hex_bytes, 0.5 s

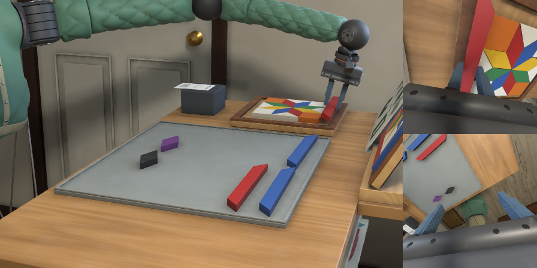R -165 60 1197, 0 100 0, -63 0 -77, 110. L 388 448 1775, -21 98 7, -92 -22 34, 26. Camera 508, 0 29 96, 100 0 0

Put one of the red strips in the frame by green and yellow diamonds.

8017FF8018008008000007FC81186B800800800D59
